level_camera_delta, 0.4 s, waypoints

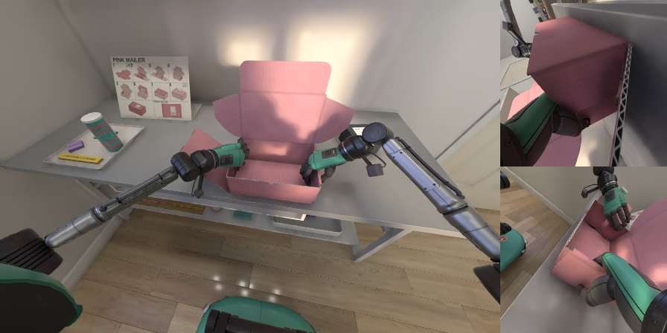R 202 449 346, 0 100 0, -97 0 23, 7, tips 16 40 122, 22 62 125, 4 63 125, -12 64 121, -27 65 109. L -54 403 457, 11 36 93, -99 -5 14, 0, tips 15 -41 124, 20 -53 125, 4 -54 125, -13 -48 121, -27 -50 109. Base. Head 10 38. Camera 1264, -2 73 68, 100 3 0

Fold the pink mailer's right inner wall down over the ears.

R500516500500500500496t500502499i500498499m500499500r500497499l500500500 L499507502499499500500t506481492i500514495m500503499r501503499l499499500 B500500500
